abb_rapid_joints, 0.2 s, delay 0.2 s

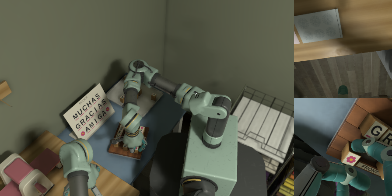R joints 95 27 -94 131 -119 105 -18, 338 -81 52, -3 -1 -100, -1 -100 1, 34, tips 0 27 106, 19 11 147, -22 12 147. L joints 126 47 -100 111 -102 120 -67, 411 227 248, 0 0 -100, 0 -100 0, 142, tips 0 82 147, 71 -41 147, -71 -41 147. Torso joints 256. Base. Camera 119 580 1161, 16 -66 -73, -97 -23 0
T_ROB_R: MoveAbsJ [94.9,26.7,-93.6,131.2,-119.1,104.6,-18.4], vmax, fine, tool0;
T_ROB_R: g_MoveTo 33.7;
T_ROB_R: Set_thumb [0.0,27.1,105.8];
T_ROB_R: Set_index [19.4,11.0,146.5];
T_ROB_R: Set_middle [-21.8,12.3,146.9];
T_ROB_L: MoveAbsJ [126.1,46.5,-99.6,111.0,-102.0,119.9,-66.7], vmax, fine, tool0;
T_ROB_L: g_MoveTo 142.1;
T_ROB_L: Set_thumb [0.0,82.0,146.6];
T_ROB_L: Set_index [71.1,-41.0,146.5];
T_ROB_L: Set_middle [-71.1,-41.0,146.5];
Set_torso [255.8];
Set_base [0.0,0.0,0.0];

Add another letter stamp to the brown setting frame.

T_ROB_R: MoveAbsJ [96.3,27.0,-92.4,131.1,-117.3,105.5,-18.7], vmax, fine, tool0;
T_ROB_R: g_MoveTo 34.7;
T_ROB_R: Set_thumb [0.0,27.0,105.5];
T_ROB_R: Set_index [21.1,11.9,146.3];
T_ROB_R: Set_middle [-22.1,12.5,147.0];
Set_base [0.0,0.1,0.0];
